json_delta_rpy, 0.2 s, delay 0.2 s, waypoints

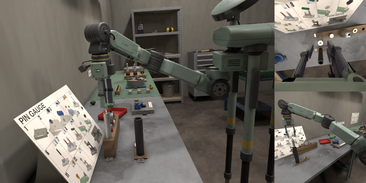R 698 381 228, 0 0 -100, -1 -100 0, 42. Base. Camera 448 1100 446, 17 -95 -25, -99 -16 -7

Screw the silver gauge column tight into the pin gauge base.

{"arm": {"position": {"x": 0.0, "y": 0.0, "z": -10.0}}, "base": {"forward": 0.0, "left": -0.1, "turn_left": 0.0}}
